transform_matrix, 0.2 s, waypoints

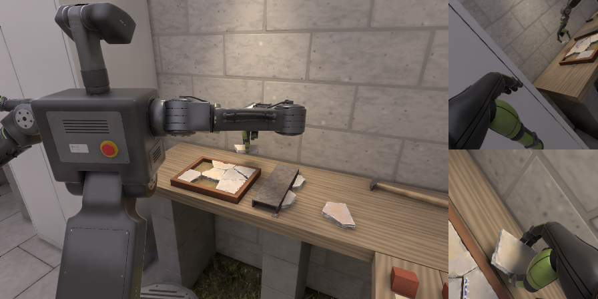R 468 -400 113, -1 -1 -100, 100 6 -1, 58, tips 15 11 125, 23 84 125, 6 85 125, -10 41 57, -22 41 52. L 300 438 284, 28 -38 -88, -51 72 -47, 96, tips 15 12 123, 21 -106 124, 4 -106 125, -13 -107 122, -28 -104 102. Base. Camera -665 -415 603, 91 10 -41, 10 -100 -2
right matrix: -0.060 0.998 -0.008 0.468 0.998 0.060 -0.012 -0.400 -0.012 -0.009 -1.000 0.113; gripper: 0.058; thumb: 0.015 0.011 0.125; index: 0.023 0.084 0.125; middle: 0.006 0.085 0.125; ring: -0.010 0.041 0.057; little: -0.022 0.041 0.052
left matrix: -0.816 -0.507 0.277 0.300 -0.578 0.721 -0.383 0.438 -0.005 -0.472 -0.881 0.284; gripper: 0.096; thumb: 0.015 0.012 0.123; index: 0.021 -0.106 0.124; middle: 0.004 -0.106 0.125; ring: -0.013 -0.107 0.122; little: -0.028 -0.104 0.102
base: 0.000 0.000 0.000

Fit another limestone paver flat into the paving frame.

right matrix: -0.510 0.860 -0.013 0.435 0.860 0.510 -0.011 -0.369 -0.003 -0.017 -1.000 0.113; gripper: 0.044; thumb: 0.018 0.052 0.113; index: 0.022 0.063 0.122; middle: 0.005 0.063 0.120; ring: -0.011 0.042 0.057; little: -0.021 0.041 0.051
left matrix: -0.816 -0.507 0.277 0.300 -0.578 0.720 -0.384 0.438 -0.005 -0.473 -0.881 0.283
